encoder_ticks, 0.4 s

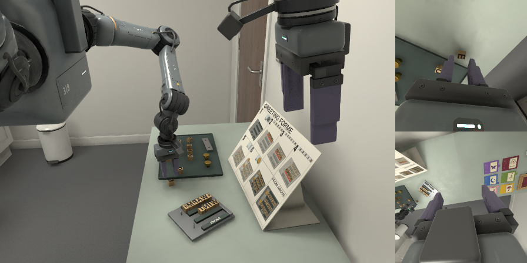R joints -26 141 33 97 -70 37 134, 512 -358 533, 15 -1 -99, -1 -100 1, 94. L joints 74 45 -124 119 -53 -30 -95, 283 220 56, 0 0 -100, -95 -31 0, 34. Torso joints 699. Base. Camera 348 -714 697, 4 89 -45, 100 -6 -2
1753,3657,2419,3157,1254,2473,3578,94,2894,2559,636,3398,1448,1702,969,34,699,0,0,2048

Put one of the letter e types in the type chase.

1752,3657,2419,3156,1253,2473,3578,94,2879,2560,632,3382,1465,1698,962,34,699,0,0,2048
